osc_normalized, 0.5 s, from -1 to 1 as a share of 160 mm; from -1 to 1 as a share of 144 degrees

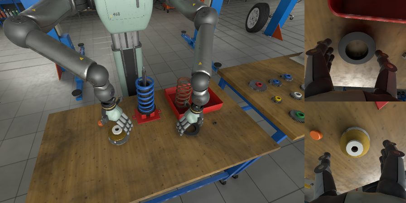R 540 -187 95, 0 0 -100, 56 83 -1, 126, tips 0 -76 145, 23 74 147, 0 74 147, -23 74 147. L 629 198 28, -1 -1 -100, 0 100 -1, 110, tips 0 63 147, 23 -65 148, 0 -65 148, -23 -66 148. Base. Camera 990 -126 686, -67 20 -72, 30 95 -2

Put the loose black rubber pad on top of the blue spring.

[0.000, 0.000, 0.000, 0.000, 0.000, 0.000, -1.00, 0.000, 0.000, 0.000, 0.000, 0.000, 0.000, 0.000, 0.000, 0.000, 0.000, 0.000, 0.000, 0.002, -0.001, -0.023, 0.000, 0.000, 0.000, -0.85, 0.000, 0.030, -0.011, 0.000, -0.008, -0.011, 0.000, -0.011, -0.010, 0.000, -0.007, -0.011, 0.000, 0.000, 0.000]
